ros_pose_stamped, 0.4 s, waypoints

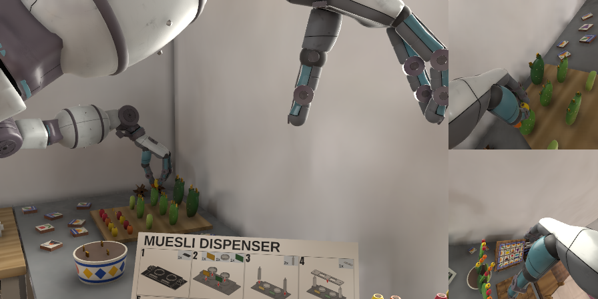R 697 -651 560, 8 -6 -99, 80 -59 10, 119, tips 21 -14 152, 30 130 154, 6 130 155. L 752 651 132, 0 4 -100, -93 37 2, 8, tips 22 -43 153, 34 -73 155, 9 -70 154. Camera 363 -1115 629, 34 92 -21, 94 -35 1
right_pose: {position: {x: 0.6970, y: -0.6514, z: 0.5598}, orientation: {x: 0.893, y: 0.448, z: 0.022, w: 0.046}}
right_gripper: {position: 0.1190}
right_thumb: {thumb_x: 0.0213, thumb_y: -0.0136, thumb_z: 0.1519}
right_index: {index_x: 0.0299, index_y: 0.1296, index_z: 0.1536}
right_middle: {middle_x: 0.0058, middle_y: 0.1303, middle_z: 0.1545}
left_pose: {position: {x: 0.7524, y: 0.6514, z: 0.1323}, orientation: {x: -0.563, y: 0.826, z: 0.016, w: 0.009}}
left_gripper: {position: 0.0085}
left_thumb: {thumb_x: 0.0218, thumb_y: -0.0426, thumb_z: 0.1531}
left_index: {index_x: 0.0345, index_y: -0.0731, index_z: 0.1552}
left_middle: {middle_x: 0.0088, middle_y: -0.0699, middle_z: 0.1545}

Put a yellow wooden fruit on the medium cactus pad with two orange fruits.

right_pose: {position: {x: 0.6959, y: -0.6514, z: 0.5596}, orientation: {x: 0.892, y: 0.450, z: 0.022, w: 0.043}}
right_thumb: {thumb_x: 0.0212, thumb_y: -0.0135, thumb_z: 0.1519}
right_index: {index_x: 0.0300, index_y: 0.1295, index_z: 0.1536}
right_middle: {middle_x: 0.0057, middle_y: 0.1302, middle_z: 0.1545}
left_pose: {position: {x: 0.7524, y: 0.6514, z: 0.1263}, orientation: {x: -0.563, y: 0.826, z: 0.016, w: 0.010}}
left_gripper: {position: 0.0000}
left_thumb: {thumb_x: 0.0232, thumb_y: -0.0485, thumb_z: 0.1515}
left_index: {index_x: 0.0335, index_y: -0.0689, index_z: 0.1539}
left_middle: {middle_x: 0.0087, middle_y: -0.0687, middle_z: 0.1541}
